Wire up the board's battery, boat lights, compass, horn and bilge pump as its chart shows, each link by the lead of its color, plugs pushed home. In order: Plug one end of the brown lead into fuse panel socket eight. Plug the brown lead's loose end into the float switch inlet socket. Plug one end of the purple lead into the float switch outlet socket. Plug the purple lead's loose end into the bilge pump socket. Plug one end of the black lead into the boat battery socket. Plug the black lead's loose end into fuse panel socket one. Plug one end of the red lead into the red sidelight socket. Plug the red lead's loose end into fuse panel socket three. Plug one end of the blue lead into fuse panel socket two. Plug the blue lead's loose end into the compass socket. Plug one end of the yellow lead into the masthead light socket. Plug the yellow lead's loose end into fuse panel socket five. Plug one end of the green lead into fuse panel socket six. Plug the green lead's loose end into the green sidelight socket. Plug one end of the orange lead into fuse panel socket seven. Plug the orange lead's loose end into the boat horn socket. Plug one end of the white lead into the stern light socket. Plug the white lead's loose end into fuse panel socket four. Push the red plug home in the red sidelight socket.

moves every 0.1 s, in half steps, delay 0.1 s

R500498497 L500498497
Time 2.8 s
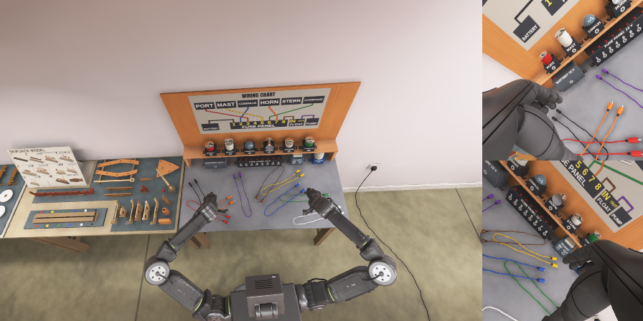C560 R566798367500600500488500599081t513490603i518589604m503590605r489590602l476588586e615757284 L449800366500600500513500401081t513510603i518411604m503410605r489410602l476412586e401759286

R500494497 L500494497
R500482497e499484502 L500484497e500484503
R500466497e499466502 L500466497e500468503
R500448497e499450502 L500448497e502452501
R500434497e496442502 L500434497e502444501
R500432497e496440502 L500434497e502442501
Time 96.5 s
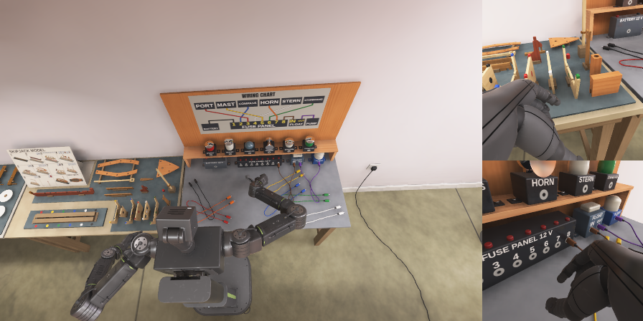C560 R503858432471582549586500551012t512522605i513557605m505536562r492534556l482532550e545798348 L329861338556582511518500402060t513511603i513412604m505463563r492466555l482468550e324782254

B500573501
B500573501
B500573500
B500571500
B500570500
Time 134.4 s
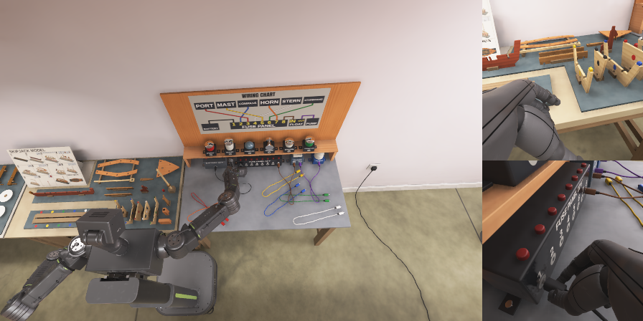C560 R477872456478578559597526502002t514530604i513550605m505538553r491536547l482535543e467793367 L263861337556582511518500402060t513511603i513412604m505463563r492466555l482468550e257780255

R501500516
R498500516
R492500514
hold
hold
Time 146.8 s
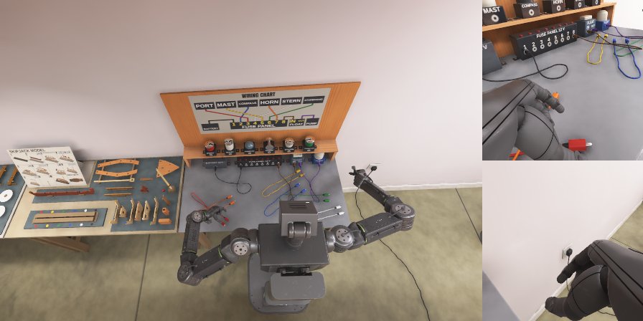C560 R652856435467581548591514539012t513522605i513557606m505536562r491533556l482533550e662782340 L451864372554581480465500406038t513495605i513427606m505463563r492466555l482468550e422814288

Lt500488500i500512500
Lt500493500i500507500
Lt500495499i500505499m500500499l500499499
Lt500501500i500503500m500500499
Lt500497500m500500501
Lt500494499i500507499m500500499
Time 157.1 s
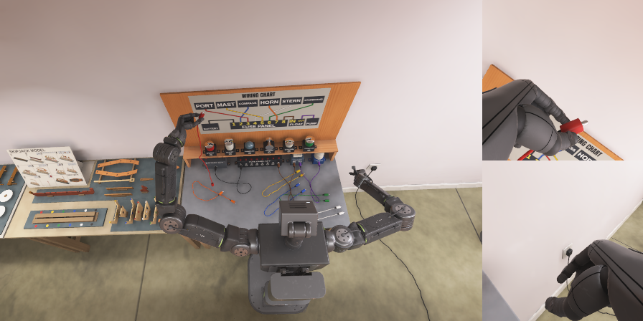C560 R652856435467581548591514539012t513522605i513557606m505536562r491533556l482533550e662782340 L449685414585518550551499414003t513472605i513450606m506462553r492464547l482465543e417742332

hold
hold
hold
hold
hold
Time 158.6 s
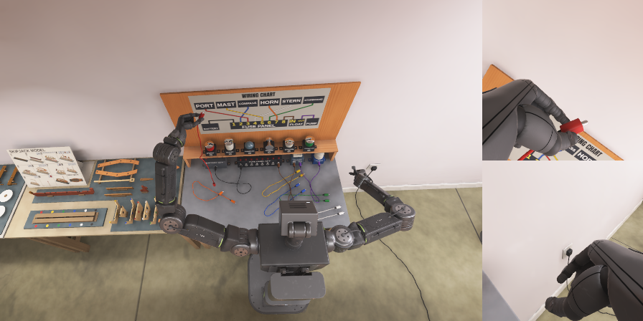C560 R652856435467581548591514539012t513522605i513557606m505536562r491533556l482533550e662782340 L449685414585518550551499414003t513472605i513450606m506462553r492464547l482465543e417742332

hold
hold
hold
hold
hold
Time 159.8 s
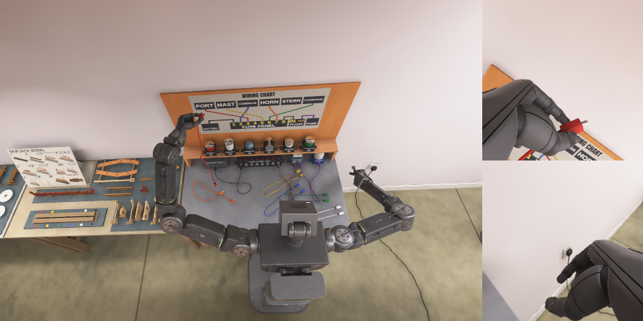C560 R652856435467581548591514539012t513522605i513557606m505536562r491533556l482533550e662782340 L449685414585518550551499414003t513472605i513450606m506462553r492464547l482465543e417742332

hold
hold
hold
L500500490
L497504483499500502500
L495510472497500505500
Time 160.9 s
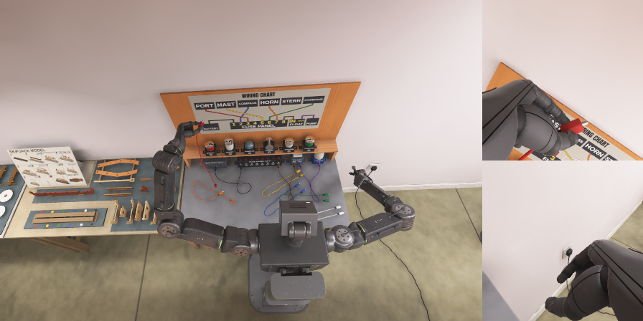C560 R652856435467581548591514539012t513522605i513557606m505536562r491533556l482533550e662782340 L448691407583523550552500414003t513472605i513450606m506462553r492464547l482465543e414746328

L490610434491502513500t502483494i503517493
L491632440492502511500t503480493i504519492
L493658451492502511500t503478491i504521490
L492674460493500510500t503477491i504522490
L476660478494498508500e492632453
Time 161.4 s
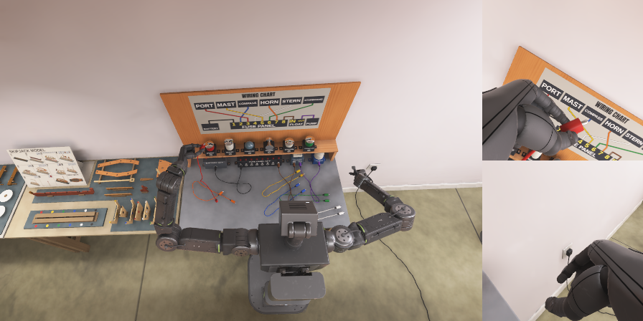C560 R652856435467581548591514539012t513522605i513557606m505536562r491533556l482533550e662782340 L446716395581532549552500415002t513472605i513451605m506462553r492464547l482465543e407765319

L459634496495494507500e500608451
L438618508495490504500e507586459
L424614517495486504500e511578456
L415618520495484507500e514576459
L408624523495482507500
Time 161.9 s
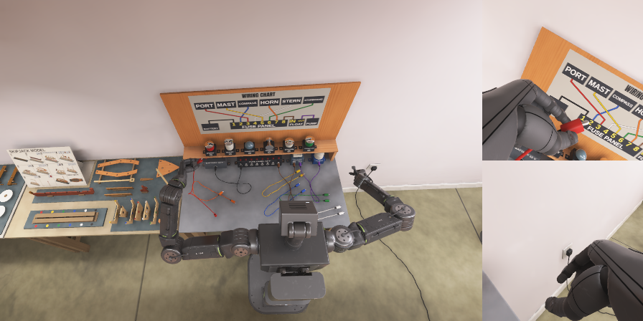C560 R652856435467581548591514539012t513522605i513557606m505536562r491533556l482533550e662782340 L436742396577536553557499418002t513472605i515451606m505462553r492464547l482465543e407787310

L407626525495482507500
L407628525494482505500
L408628526494482505500
L413630526494480505500
L431634535491476509500e517530473
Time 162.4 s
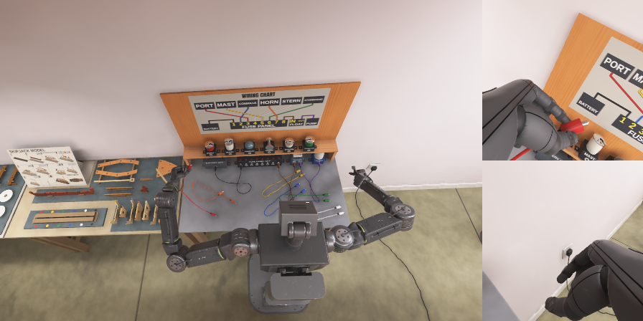C560 R652856435467581548591514539012t513522605i513557606m505536562r491533556l482533550e662782340 L417767402569540560566499425002t513471605i515451606m505462553r492464547l482465543e411800303

L453638543486474512500e511516478
L488638555481470516500e502498487
L519636563477468518500e492482504
L542632572474464516500t504478491
L556626576470464511500
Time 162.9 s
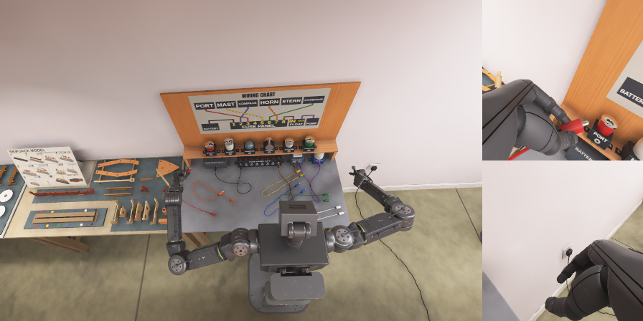C560 R652856435467581548591514539012t513522605i513557606m505536562r491533556l482533550e662782340 L411795412553553566579498439002t513471605i515451606m505462553r492464547l482465543e413804299

L563622581464460499500
L562620585460458487500
L554616587455452473500e482292668
L544614587452448464500
L541612590451444458500
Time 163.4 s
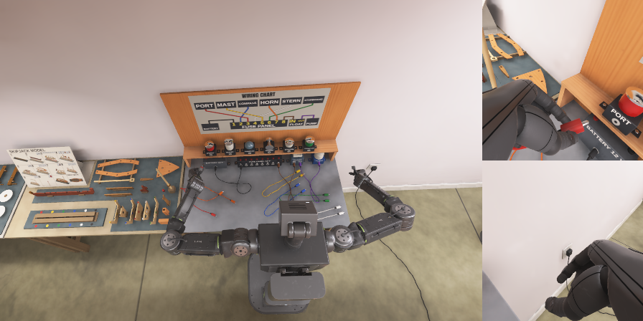C560 R652856435467581548591514539012t513522605i513557606m505536562r491533556l482533550e662782340 L422820429540567563591479464002t513472605i515451606m505462553r492464547l482465543e407784317

L547608597452446457500
L542590603462456463500t505477490e604440703
L537568604475470473500e599484665
L525540593487482484500e581506621
L514518574e560514584
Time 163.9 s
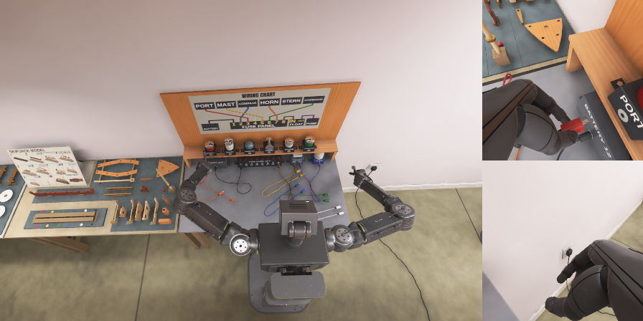C560 R652856435467581548591514539012t513522605i513557606m505536562r491533556l482533550e662782340 L429840448540573555588452501002t515471605i515451606m505462553r492464547l482465543e421759356

L508504547e541510553
hold
Lt502478491
Lt501485494i501516493
L500498500t501490497i500511496
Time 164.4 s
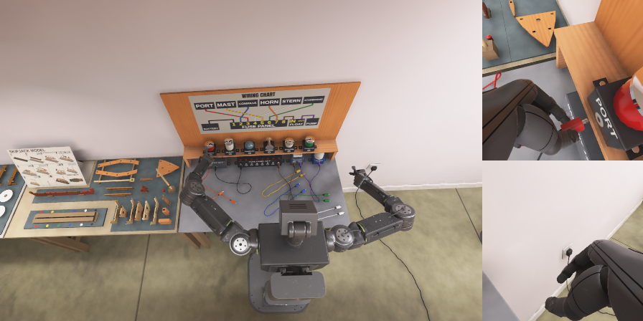C560 R652856435467581548591514539012t513522605i513557606m505536562r491533556l482533550e662782340 L430841456540573555587450504002t515471605i514451606m505462553r492464547l482465543e429761366

Li501510497
hold
hold
L500500503497512500500e511500512
L501502508496522499500t500491498i501509497e519498521
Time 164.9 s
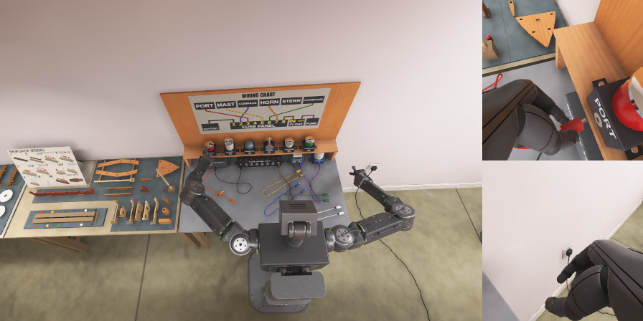C560 R652856435467581548591514539012t513522605i513557606m505536562r491533556l482533550e662782340 L430841456540573555587450503003t515472605i513450606m506462553r492464547l482465543e429761367

L501500513496522499500t500492498
L501498513t500493498i501508497m500500501l501500501e524496525
L499498512m500500502r500501501e522496521
L500498510i501507498e525494523
L499498512500500500500t500493498r500501501e525498523
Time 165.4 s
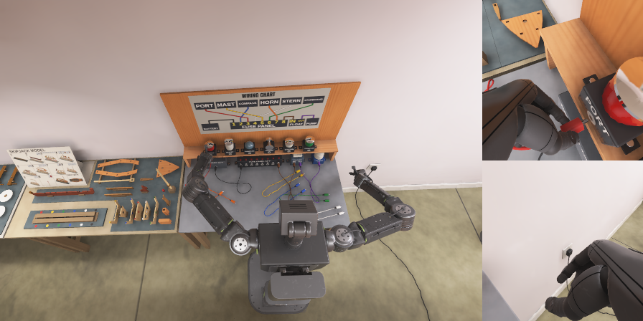C560 R652856435467581548591514539012t513522605i513557606m505536562r491533556l482533550e662782340 L431842459546574549586450496004t515472605i513450605m506462554r492464548l482465543e432760370

L499498512m500500501l500501501e528496522
Li501507498r500500501
hold
Lt501493498i501508497
Lt501492497i501510497
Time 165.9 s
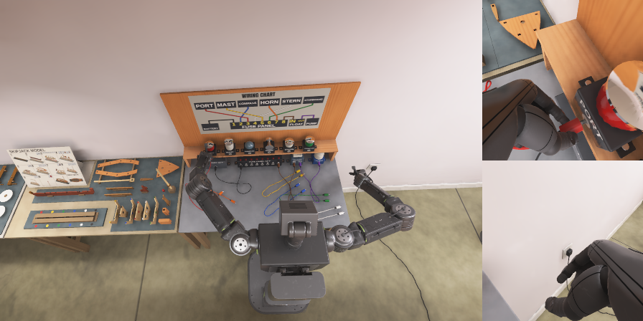C560 R652856435467581548591514539012t513522605i513557606m505536562r491533556l482533550e662782340 L430841460546574549586450496003t513472605i513450606m506463555r492465549l482466544e436758373

Lt502490497i502511496m500500499r499500499l500499499
Lt502489496i502512496r499499498
Lt502485495i503516494
L504496501t504476490i505524489
L509494504t504471486i506529484
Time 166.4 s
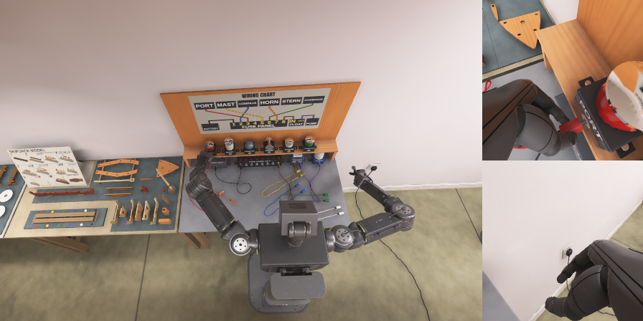C560 R652856435467581548591514539012t513522605i513557606m505536562r491533556l482533550e662782340 L430841460546575549586450496003t513471604i513450606m506462554r491464548l482465543e436758373

L511492508t504471486i506530484m500500499
L513492509
L511494512l500500499e517502514
L508494513e525496517
L501498513e526498518
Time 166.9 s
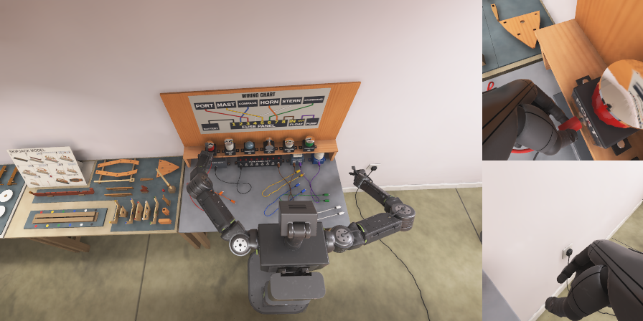C560 R652856435467581548591514539012t513522605i513557606m505536562r491533556l482533550e662782340 L431841461545575548586450496001t514469604i513449606m506462553r491464547l481465543e438758374

L498498513e525498517
Le520500514
L501496513
L505496511
L507494510
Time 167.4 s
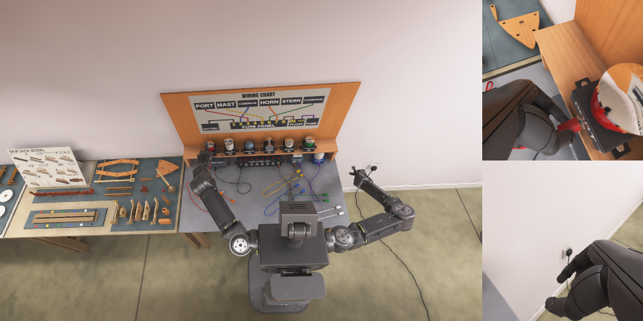C560 R652856435467581548591514539012t513522605i513557606m505536562r491533556l482533550e662782340 L431841462545575548586450496001t512469604i513449606m506462553r491464547l481465543e441757376

hold
hold
hold
Lt506474487i507532482
hold
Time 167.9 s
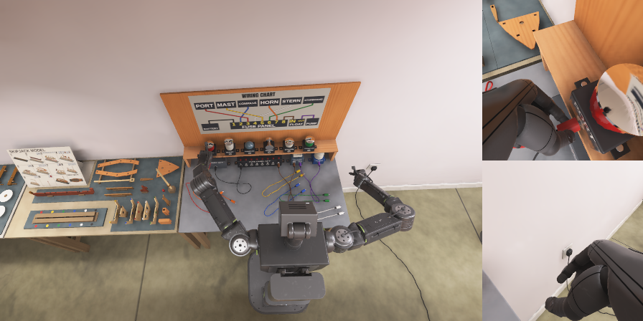C560 R652856435467581548591514539012t513522605i513557606m505536562r491533556l482533550e662782340 L431841462545575548587450497001t511469604i513449606m506462553r491464547l481465543e442757376

hold
hold
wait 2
Lt502486495i503517493
Lt499500500i500501500
Lt500501500i500499500
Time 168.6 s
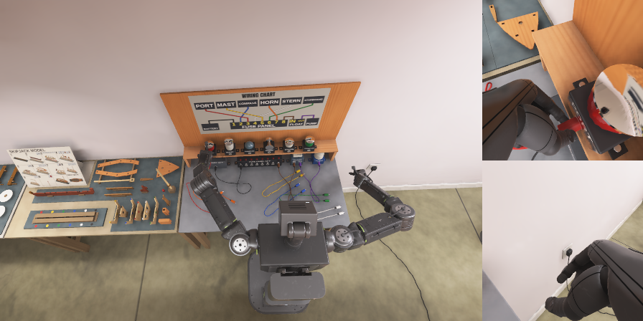C560 R652856435467581548591514539012t513522605i513557606m505536562r491533556l482533550e662782340 L431841463545575548587450496001t513469604i513449606m506462553r491464547l481465543e442757377

Lt501502500i500499500
Lt501503500i500500499
Lt500504500i500500499
Lt500506500i500498499m500500502r500502502l500501503
Lt500505501m500501506r500501503
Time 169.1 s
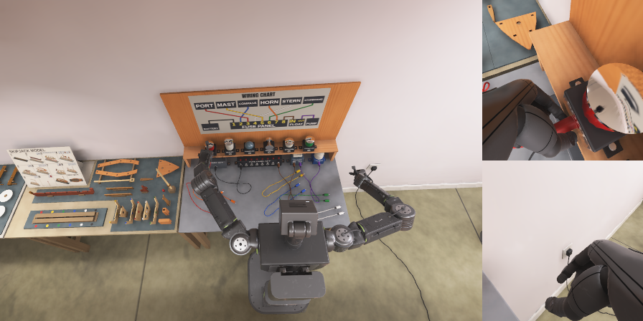C560 R653856435467581548591514539012t513522605i513557606m505536562r491533556l482533550e662782340 L432841464546575549586450496007t513472604i512443606m506463553r491464547l481465543e442757377

Lt500504501i501500499m500500505r500502506l501501505
Lm500500502l501500503
Li500502500m500500502r500500503l500500502
Lr500500502l500500501
L495494494l500500501
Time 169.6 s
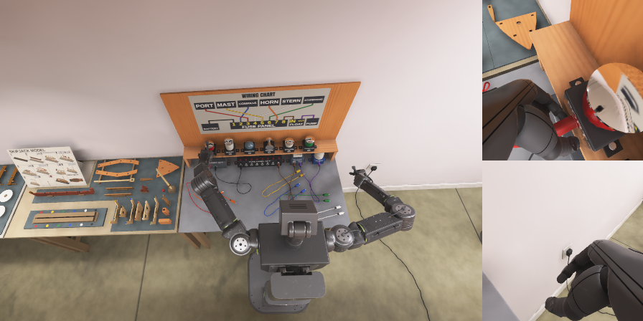C560 R652856435467581548591514539012t513522605i513557606m505536562r491533556l482533550e662782340 L432841463546574549586450496012t513478605i513442605m506463559r491466553l482466548e442757377

L491484489i500502500m500500502r500500502e482498487
L484472474500502500500l501500501e466488471
L479462453502504501500m499500502e451472451
L484464430505512506500m499500502e446458435
L496474409510524514500l500501501e448446424
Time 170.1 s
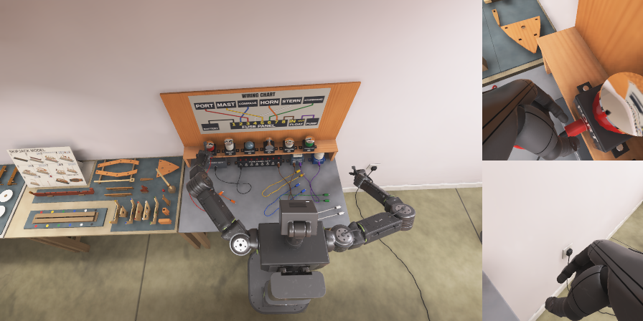C560 R652856435467581548591514539012t513522605i513557606m505536562r491533556l482533550e662782340 L429837459546575549587450495011t513478605i513444606m505464561r491466556l482466549e438755373

L510488399513534519500i500499500m500500501e454448423
L519498401513538519500e453464425
L522504413513536516500e447490426
L521506432511530512500e447508433
L513504453507522510500i500501500e459516451
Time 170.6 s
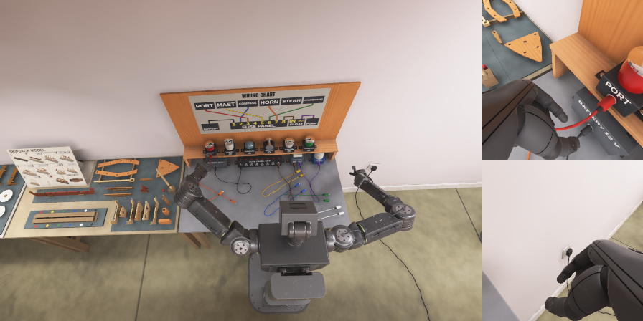C560 R653856435467581548591514539012t513522605i513557606m505536562r491533556l482533550e662782340 L430835442546576545589463473012t513478605i513443606m505464562r491466556l482467550e428746358

L508502474e477510474
hold
hold
hold
hold
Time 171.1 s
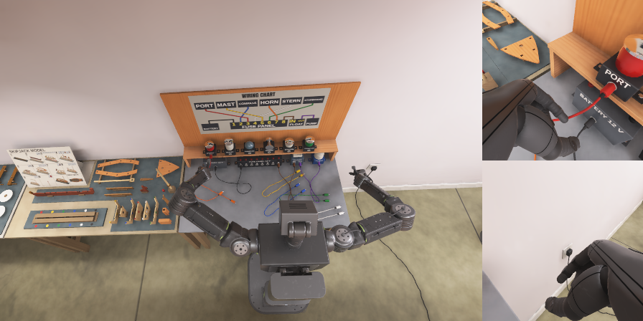C560 R652856435467581548591514539012t513522605i513557606m505536562r491533556l482533550e662782340 L432835437547577544588466465012t513478605i513443606m505464562r491466556l482467550e422747351

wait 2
L496500495500502500500
L493504490498504503500e493508493
L484508484494508505500e486516488
L477514477490512510500e479524481
L470518466486518512500e472532473
